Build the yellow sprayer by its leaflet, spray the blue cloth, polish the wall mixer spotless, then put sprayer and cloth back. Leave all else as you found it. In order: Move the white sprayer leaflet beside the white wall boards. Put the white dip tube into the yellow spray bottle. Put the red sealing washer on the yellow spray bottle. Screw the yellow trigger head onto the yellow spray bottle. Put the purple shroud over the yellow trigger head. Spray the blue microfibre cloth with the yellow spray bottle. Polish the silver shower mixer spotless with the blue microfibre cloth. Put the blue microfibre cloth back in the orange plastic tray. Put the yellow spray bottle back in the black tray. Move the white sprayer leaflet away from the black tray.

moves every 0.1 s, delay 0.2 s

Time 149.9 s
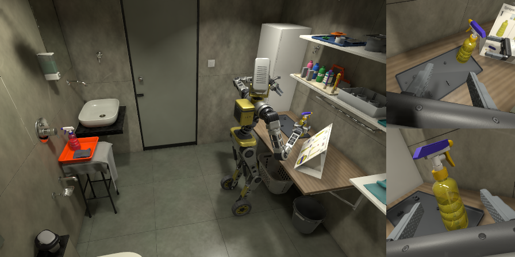C533 R754757661560516579579503439100e673767567 L720715735567562459448500415060e619701782

R506467460495496512500
R506467460495496512500
R506466460494496512500
R505466461495496512500
R505467461495495512500
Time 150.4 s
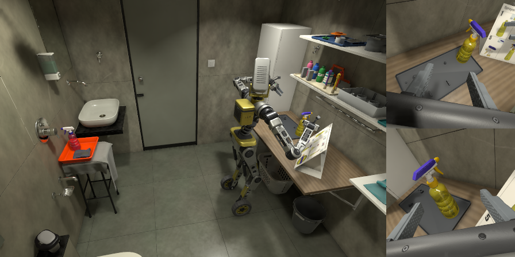C533 R756739640548535580581516444100e683744547 L720715735567562459448500415060e618701782

R505468460495495512500
R505469459495496512500
R504474458495496512500
R505486456494495512500
R505499454493495513500
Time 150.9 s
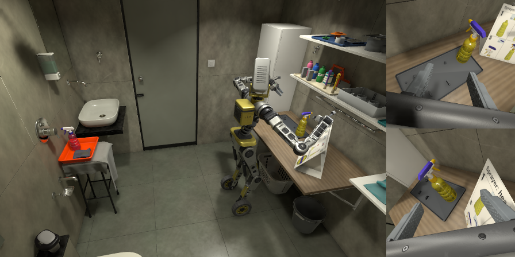C533 R759720616531553579580530449100e689726540 L720715735567562459448500415060e618701782

R505510452493495515500
R506516451493496515500
R506518454493496514500
R504516460494496512500
R503512472496497509500e508488504
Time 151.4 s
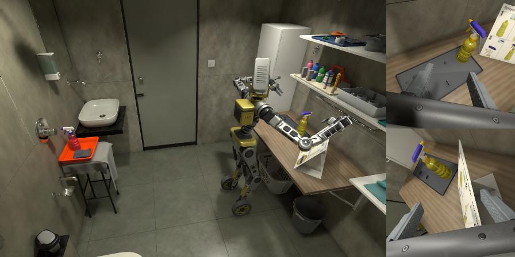C533 R762721590509567574575544452100e695719542 L720715735567562459448500415060e618701782

R502509482497498505500e505489501
Re502495500
R501502498498500501500
R501501500
hold
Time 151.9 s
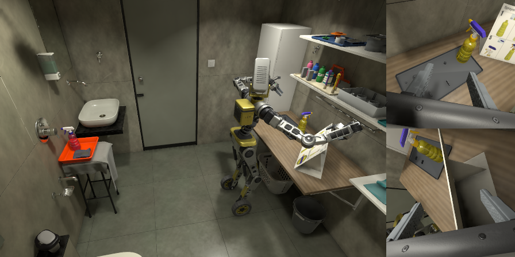C533 R763726579498570571572550453100e698716544 L720715735567562459448500415060e619701782

hold
hold
Re497495497
Re496491495
Re495489494
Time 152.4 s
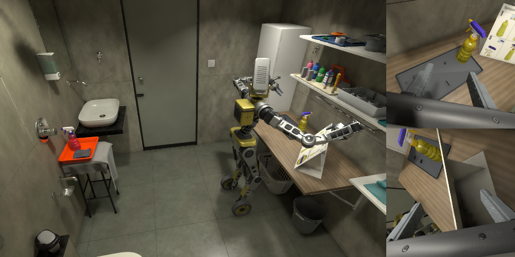C533 R763726579497571570572550452100e698715543 L720715735567562459448500415060e619701782

Re495488494
hold
Re496490496
Re497488496
hold
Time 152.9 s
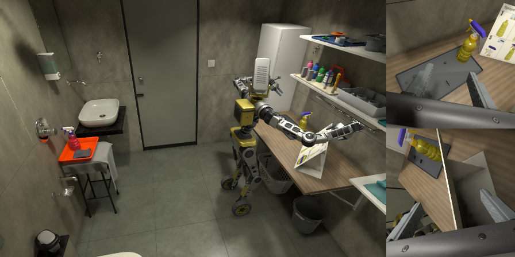C533 R763726579497571570572550452100e696709541 L720715735567562459448500415060e619701782

Re498495498
hold
hold
hold
hold
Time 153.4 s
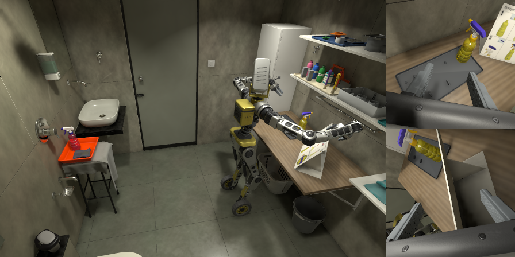C533 R763726579498571570572550452100e695706540 L720715735567562459448500415060e619701782

R498505506501500500460
R497510512501500500460
R496514516500500500461
R497517518
R498518518
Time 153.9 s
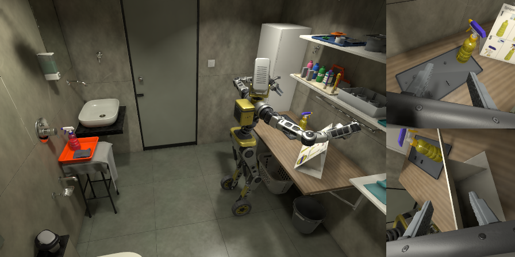C533 R762729583498571571572550452045e693708539 L720715735567562459448500415060e619701782

R499516516
R500512513
R500509509
R500505505
hold
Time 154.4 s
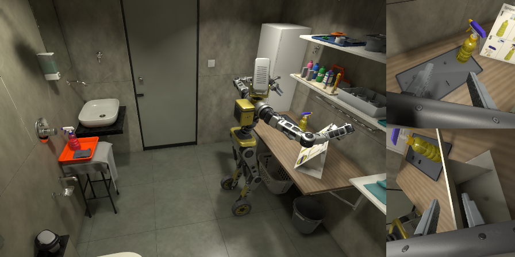C533 R761737591497571571572550452040e693710539 L720715735567562459448500415060e619701782

hold
hold
R500500500500500500460
hold
hold
